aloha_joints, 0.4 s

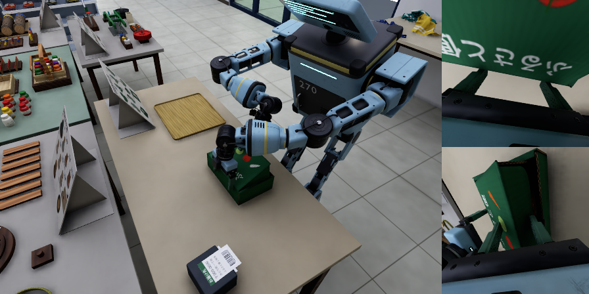R joints 102 21 -96 116 48 -93 15, 467 -50 132, 50 -7 -87, -86 12 -50, 55. L joints 96 -8 -79 38 67 -83 38, 615 -20 75, 7 0 -100, 13 99 1, 105. Torso joints 446. Base. Camera 1051 527 888, -45 -58 -68, -79 62 -1
[1.670, -0.140, -1.370, 0.660, 1.162, -1.442, 0.657, 0.95, 1.776, 0.366, -1.678, 2.025, 0.837, -1.620, 0.256, 0.50, 0.446, 0.000, 0.000, 0.000]

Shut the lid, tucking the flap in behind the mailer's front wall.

[1.669, -0.140, -1.369, 0.660, 1.165, -1.442, 0.649, 0.95, 1.749, 0.366, -1.684, 1.982, 0.890, -1.572, 0.237, 0.47, 0.446, 0.000, 0.000, 0.000]
